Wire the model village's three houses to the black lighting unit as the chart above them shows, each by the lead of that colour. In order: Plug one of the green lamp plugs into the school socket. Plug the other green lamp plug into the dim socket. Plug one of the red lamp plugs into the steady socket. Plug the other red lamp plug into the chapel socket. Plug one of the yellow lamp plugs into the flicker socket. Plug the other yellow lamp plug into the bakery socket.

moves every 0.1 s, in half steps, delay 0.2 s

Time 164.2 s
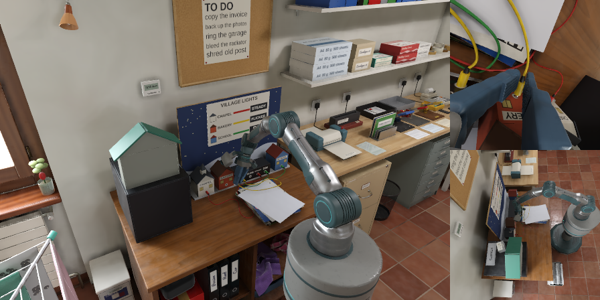C530 R515760599469591474432459439010e567642548

R484506486497520506500
R493502493
hold
hold
hold
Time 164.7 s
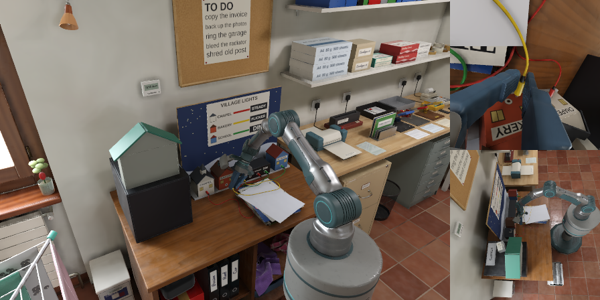C530 R510763595459588478424453455010e566640547

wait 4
R497496510502500502500
R492496521504500504500
R487500528
R486506524
R492516515
R498526504
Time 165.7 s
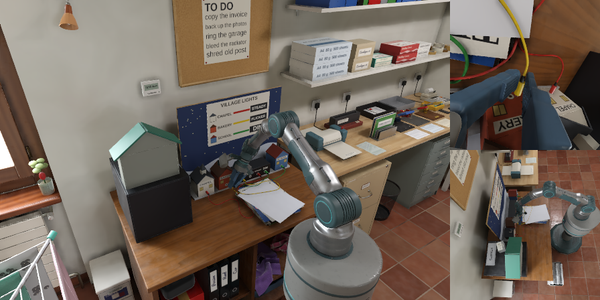C530 R508763599457588479424453455010e566643548

R500524500
R500516502
R497504506
R495498511
R491496513
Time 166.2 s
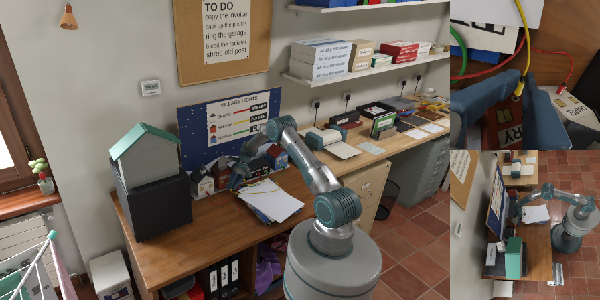C530 R507768601457588479425453455010e565648550

R492496515
R492496517502502500500
R492494519
R492494517
hold
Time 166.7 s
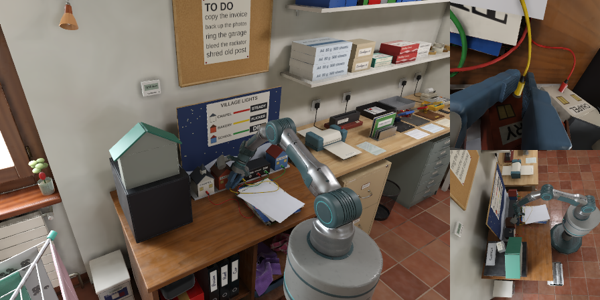C530 R505768603458588479424453455010e564651551

hold
hold
R500496502
R506496495
hold
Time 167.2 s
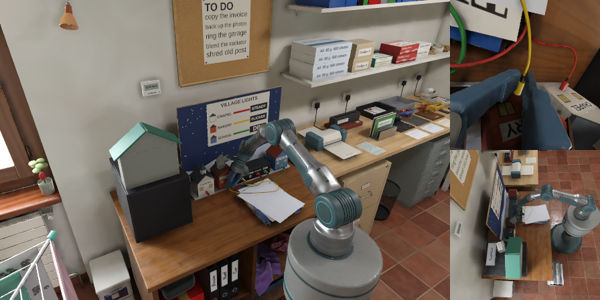C530 R505768604458588479424453455010e564652551

hold
hold
R502496498
hold
hold
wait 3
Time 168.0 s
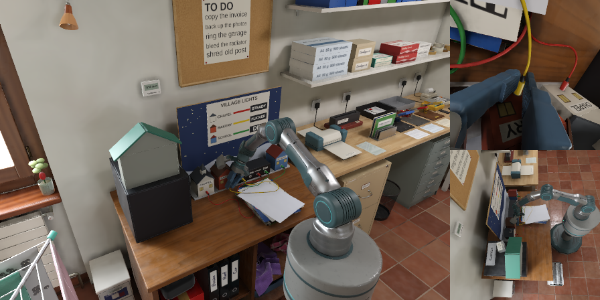C530 R505768604457588480424453455010e564651551

hold
hold
R502496498500500500508
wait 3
R504496498
R507486491
R512470485
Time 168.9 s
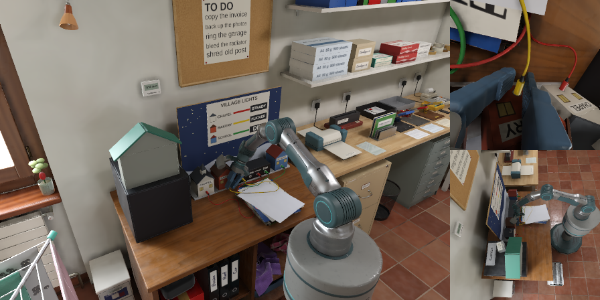C530 R505768604458588480424453455018e564651550

R519446474
R526428465
R534412456502500496500
R537406448503498490527
R538408442506498481500
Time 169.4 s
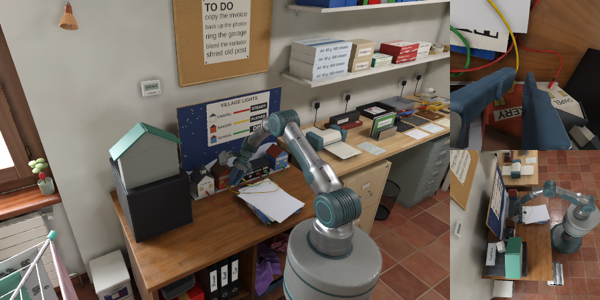C530 R509757599457588480424453455018e566640547

R536414440509498475500
R534424442509498473500
R531434448509498473500
R524454461506498479500
R516470476504498485500
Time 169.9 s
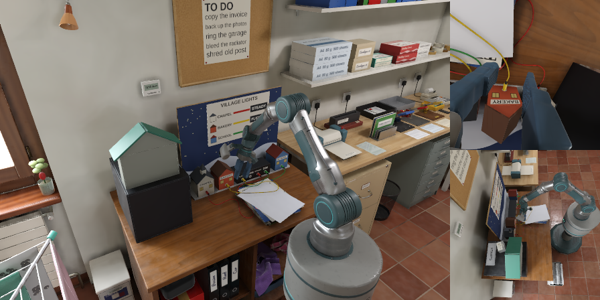C530 R518735584475596488417473451045e570613527

R509486489
hold
hold
hold
hold
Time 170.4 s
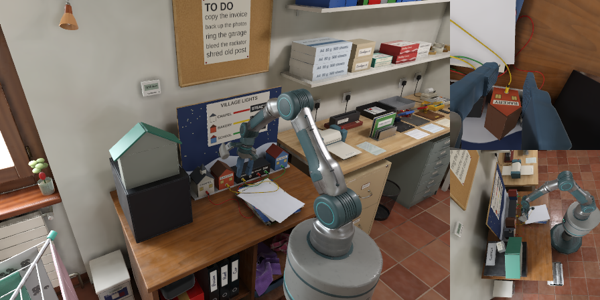C530 R520731581482598490416479450045e570609522

hold
hold
hold
hold
hold
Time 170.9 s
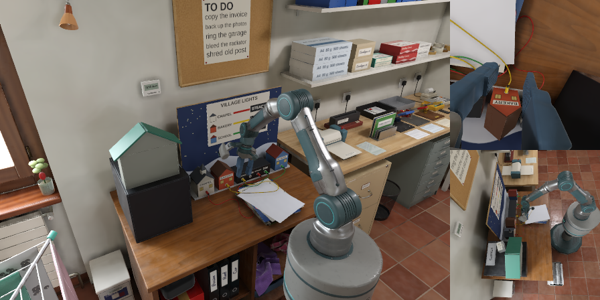C530 R520731581482598490416479450045e570609523

hold
hold
hold
hold
hold
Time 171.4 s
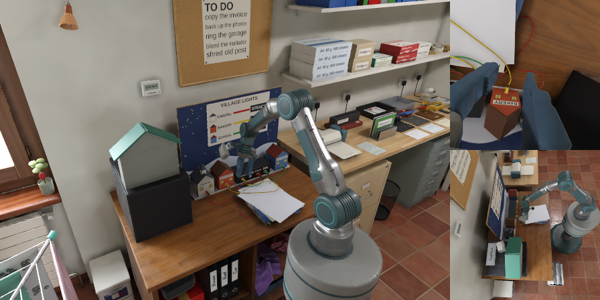C530 R520731581482598490416479450045e570609523

done
